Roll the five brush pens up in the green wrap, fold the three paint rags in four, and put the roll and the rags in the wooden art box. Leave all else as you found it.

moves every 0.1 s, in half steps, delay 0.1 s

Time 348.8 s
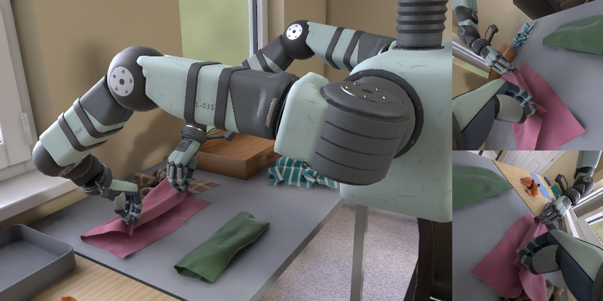C519 R470606489497600495441494419000t513540601i518547605m503549604r490544602e544522503 L443606450502600504445505417000t514461602i518451605m503452604r489456602e470523397

R516500490492498490500 L514500490494500488500
R520502485490500488500 L518502485492500486500
R521504483488500488500 L521504483492500484500
R523506483488498486500i499490496 L523506483492502484500
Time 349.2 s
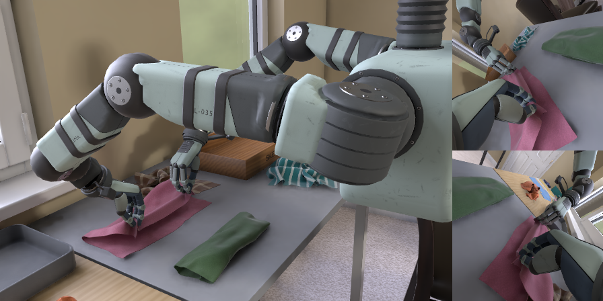C519 R473607487504599489441494419000t513540601i518547605m503549604r490544602e544523504 L446607448511599500445506416000t514461602i518451605m503452604r489456602e468525395

R523508483488498486500 L523506483492502484500
R521510483490500488500 L520508485494500486500
R518510487492500492500m501494498 L516508488496500488500
R512510492 L512510492
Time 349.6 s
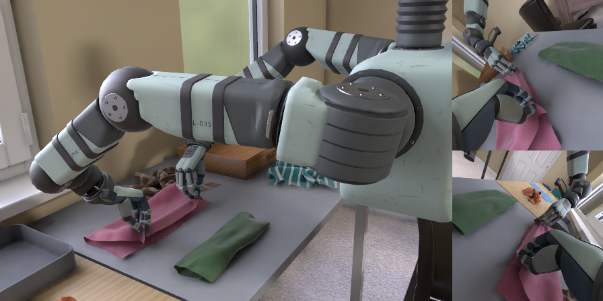C519 R478609483513597481441492419000t513540601i518547605m503549604r490544602e544526505 L450609445522597494446507416000t513461602i518451605m503452604r489456602e467530393

R506512496 L508510496500500500500
R502514500504500506500 L504514500504500508500
R498516502510500514500i498490496 L500516502510500514500
R498514502513502518500 L500514502510498516500
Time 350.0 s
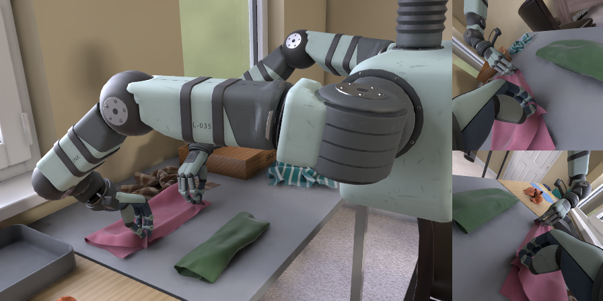C519 R478612483511598482442492419000t513540601i518546604m503549605r490544602e544527505 L451612445520598496445508417000t513461602i518451605m503452604r489456602e467531393

R500510502510502516500 L500510500511498518500
R500506502510502514500t503512495 L502508500510500516500
R500504502510502512500 L500506500508500514500
R500504500508500510500t503513494 L500504500506498510500
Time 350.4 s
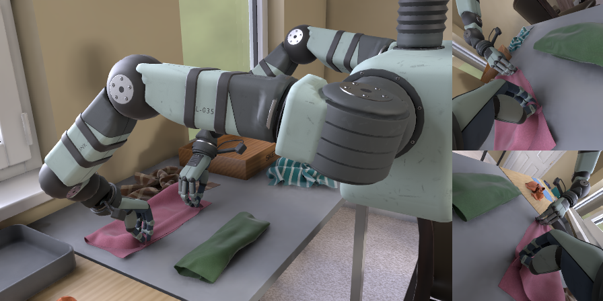C519 R477614484499600490441492419000t512540601i517546605m503550605r490544602e545525505 L450615445509600504445508417000t513461602i518451605m503452604r489456602e469526396

R500502500506500508500i500489495m500493497r500499500 L500500498504498508500
L500500498
hold
hold
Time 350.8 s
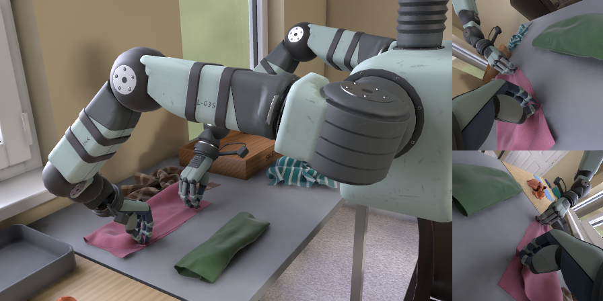C519 R477615484495600494442492419000t511541601i518546604m503550605r490543603e545523505 L450615445504600506445507417000t513461602i518451605m503452604r489456602e470524398

hold
Ri499493497
hold
R502500500
hold
R502502498 L504500500
L504502500
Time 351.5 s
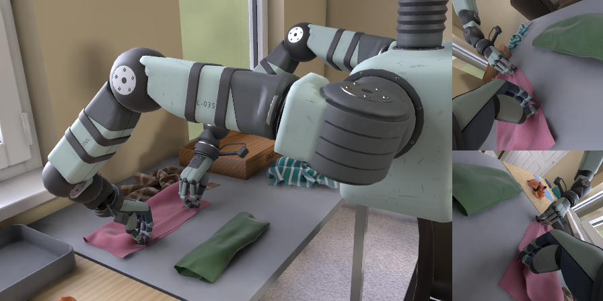C519 R477615484495600494442492419000t511542600i517542603m502551606r490543603e545523505 L449615445504600506445507416000t513461602i518451605m503452604r489456602e470524398

hold
R502500500
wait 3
R502500500t504507497i500496498m501493497r500501500 L500500496t501490496i499509497m500503499r500499500
R504500502t503498501i500501500m501496498r500503500 Lt500499500i499504499m500501500r500496500
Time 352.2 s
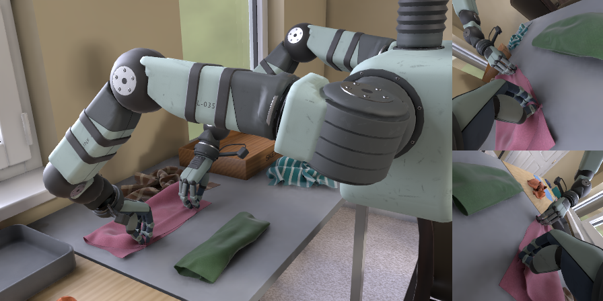C519 R477616484495600494442492419000t511542600i517542603m502551606r490543603e545524505 L450616446504600506445507417000t513461602i518451605m503452604r489456602e470524398

R506500504t502486504i500509502m501501499r500506500 L500500494t499511502i499497500m500496500r500493500
R506498504t502487504i500506502m501498499 L500500494t499510502i499500500m500499500r500495500
R504498502t503482504i500508502m501501500r500507500 L500500496t500513502i500496500m500495500r500494500
R504498502t502490502i500502501m500500501r500503500 L500500496t500506502i500498501m500498501r500498500
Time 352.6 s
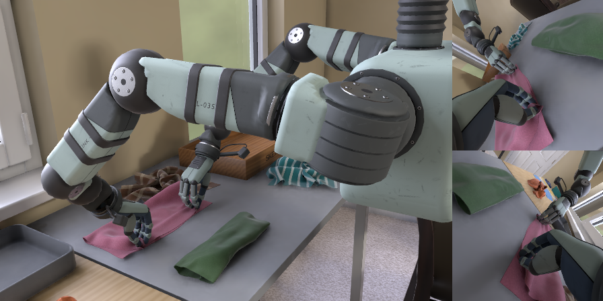C519 R477616484495600494442492419003t512534603i517548605m503550605r490548602e546524506 L449616445504600506446507416005t513468603i518450605m503450605r489450602e470525397

R504498502t500494500i500505500m500504500r500505500 L500500494t500507501i500495501m500495501r500495500
R504498502t499501500i500501500m500501500r500501500 L500500494t500504500i500498500m500499500r500499500
R504498504t499499500i500504500m500504500r500504500 L500500494t500508500i500496500m500496500r500496500
R506498504t500501500i500501500m500501500r500501500 L498502494t500505501i500500499m501500500r501500500
